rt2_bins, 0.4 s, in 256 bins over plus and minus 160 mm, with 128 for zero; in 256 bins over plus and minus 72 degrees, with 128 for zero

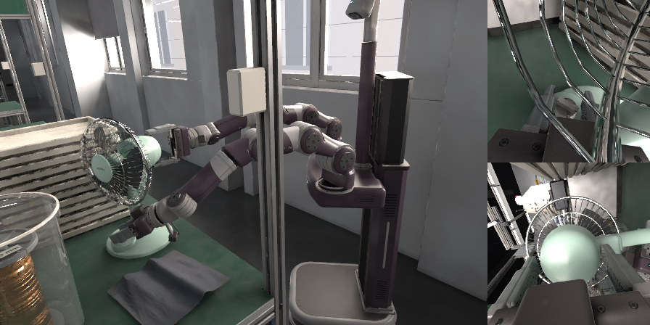R 634 356 270, 63 78 1, 1 1 -100, 94. L 701 513 59, 90 5 -43, 6 -100 0, 42. Camera 178 1263 563, 17 -92 -34, -98 -16 -6

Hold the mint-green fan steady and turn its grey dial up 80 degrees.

0 128 127 128 127 128 128 35 128 129 128 128 128 129 204
